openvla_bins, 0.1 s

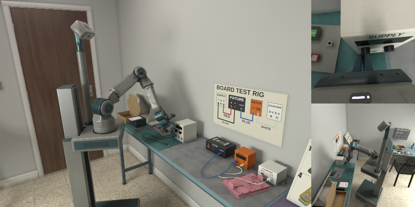R 145 250 1616, 50 72 49, 52 20 -83, 10. Base. Camera 701, -4 -97 -26

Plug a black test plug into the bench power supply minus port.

129 128 129 128 128 128 1 128 128 128
